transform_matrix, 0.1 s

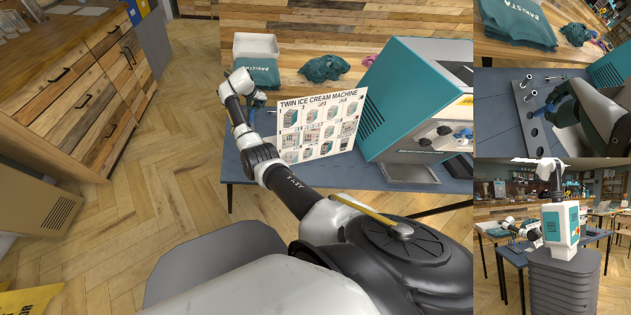R 658 -329 851, 1 0 -100, 38 -93 0, 12, tips 14 32 124, 24 59 126, 6 61 125, -10 41 57, -22 41 51. Base. Head -20 52. Camera 107 -28 1363, 51 -21 -84, -34 -94 3
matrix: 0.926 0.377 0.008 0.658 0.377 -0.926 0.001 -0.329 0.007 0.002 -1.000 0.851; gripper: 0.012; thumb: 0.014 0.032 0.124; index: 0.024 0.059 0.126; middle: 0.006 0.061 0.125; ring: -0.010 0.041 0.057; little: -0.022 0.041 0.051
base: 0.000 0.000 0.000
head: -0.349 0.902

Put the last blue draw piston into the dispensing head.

matrix: 0.953 0.303 0.033 0.637 0.303 -0.953 0.009 -0.366 0.034 0.001 -0.999 0.890; gripper: 0.001; thumb: 0.017 0.046 0.120; index: 0.023 0.052 0.124; middle: 0.006 0.056 0.123; ring: -0.010 0.043 0.056; little: -0.021 0.041 0.052
